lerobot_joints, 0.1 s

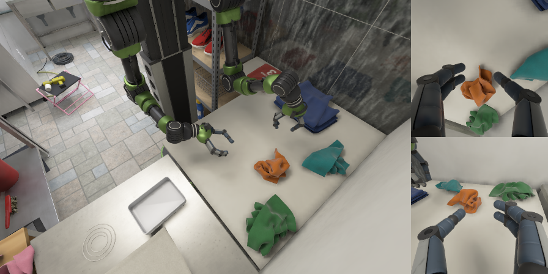R joints -2 -26 123 75 -67 22, 457 -55 1000, 87 42 -26, 44 -90 0, 50, tips 0 -34 145, 12 33 146, -12 33 147. L joints -6 11 119 -22 -95 -152, 538 217 1013, 0 0 -100, 86 51 0, 50, tips 0 34 145, 12 -33 147, -12 -33 147. Torso joints 669. Base. Camera 765 -378 1710, -47 32 -82, 59 81 -2
{"right_j1.pos": -2.2, "right_j2.pos": -26.3, "right_j3.pos": 122.8, "right_j4.pos": 74.5, "right_j5.pos": -66.8, "right_j6.pos": 22.2, "right_grip.pos": 40, "right_thumb_x.pos": 0.0, "right_thumb_y.pos": -34.1, "right_thumb_z.pos": 145.5, "right_index_x.pos": 11.5, "right_index_y.pos": 33.3, "right_index_z.pos": 146.4, "right_middle_x.pos": -11.5, "right_middle_y.pos": 33.3, "right_middle_z.pos": 146.6, "left_j1.pos": -5.7, "left_j2.pos": 10.7, "left_j3.pos": 118.5, "left_j4.pos": -22.3, "left_j5.pos": -94.6, "left_j6.pos": -152.3, "left_grip.pos": 40, "left_thumb_x.pos": 0.0, "left_thumb_y.pos": 34.0, "left_thumb_z.pos": 145.4, "left_index_x.pos": 11.5, "left_index_y.pos": -33.3, "left_index_z.pos": 146.8, "left_middle_x.pos": -11.5, "left_middle_y.pos": -33.5, "left_middle_z.pos": 146.8, "t1.pos": 668.6, "forward.pos": 0.0, "left.pos": 0.0, "turn_left.pos": 0.0}

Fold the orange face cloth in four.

{"right_j1.pos": -2.2, "right_j2.pos": -26.2, "right_j3.pos": 122.8, "right_j4.pos": 74.5, "right_j5.pos": -66.8, "right_j6.pos": 22.2, "right_grip.pos": 40, "right_thumb_x.pos": 0.0, "right_thumb_y.pos": -34.7, "right_thumb_z.pos": 145.6, "right_index_x.pos": 11.5, "right_index_y.pos": 34.2, "right_index_z.pos": 146.3, "right_middle_x.pos": -11.5, "right_middle_y.pos": 33.5, "right_middle_z.pos": 146.6, "left_j1.pos": -6.5, "left_j2.pos": 10.8, "left_j3.pos": 116.7, "left_j4.pos": -23.5, "left_j5.pos": -93.6, "left_j6.pos": -150.1, "left_grip.pos": 33, "left_thumb_x.pos": 0.0, "left_thumb_y.pos": 29.0, "left_thumb_z.pos": 145.4, "left_index_x.pos": 11.5, "left_index_y.pos": -28.3, "left_index_z.pos": 146.8, "left_middle_x.pos": -11.5, "left_middle_y.pos": -28.5, "left_middle_z.pos": 146.8, "t1.pos": 668.6, "forward.pos": 0.0, "left.pos": 0.0, "turn_left.pos": 0.0}
